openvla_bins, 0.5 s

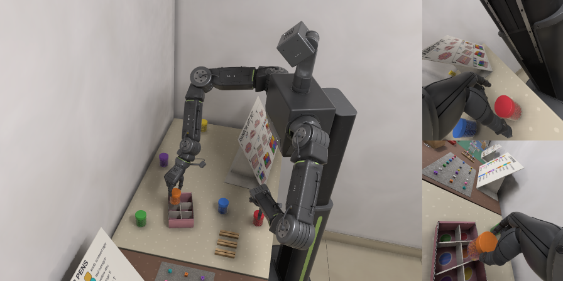R -151 214 1738, -8 82 56, -63 39 -67, 27, tips 13 11 105, 11 62 105, 5 38 52, -9 37 47, -19 35 43. L 206 286 1743, -6 79 62, -19 60 -78, 61, tips 12 10 103, 13 -89 104, 5 -37 62, -8 -34 55, -18 -33 50. Base. Camera 1335, 6 -81 -59

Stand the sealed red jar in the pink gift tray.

126 132 129 128 128 128 40 128 122 130 127 133 130 128 128 128 128 128 128 128 128 128 128 128 128 128 128 128 158 128 121 128 128 134 128 128 128 128 128 128 128 128 128 128 128 128 128
